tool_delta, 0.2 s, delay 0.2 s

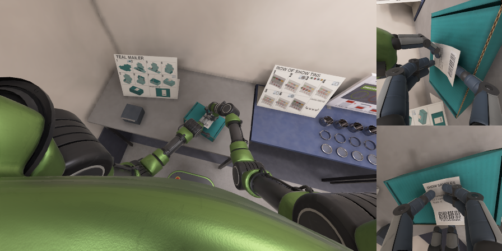R 143 917 456, -13 98 14, 67 19 -71, 13, tips 0 -17 145, 12 14 146, -12 14 146. L 107 895 399, 49 57 66, -34 82 -46, 48, tips 0 37 144, 12 -28 147, -12 -28 147. Base. Camera 1015, 0 92 39, 100 0 0

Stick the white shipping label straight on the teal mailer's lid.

R499505514500499500516t500500500i500516505m500514504 L499511486499500500497t500496501i500500500m500499500 B500500500
